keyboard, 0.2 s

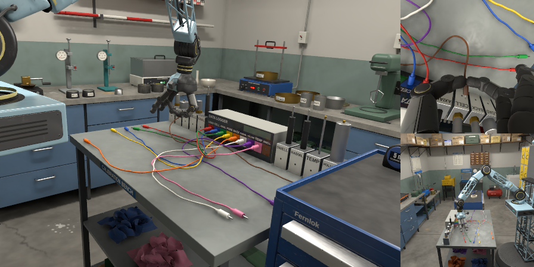R -68 304 1216, -7 100 4, -88 -8 47, 0, tips 0 -14 158, 30 110 169, 0 8 160, -30 110 169. Base. Camera 1242, 2 29 96, 100 -6 0

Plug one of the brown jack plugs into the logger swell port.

> d30 s42 e8
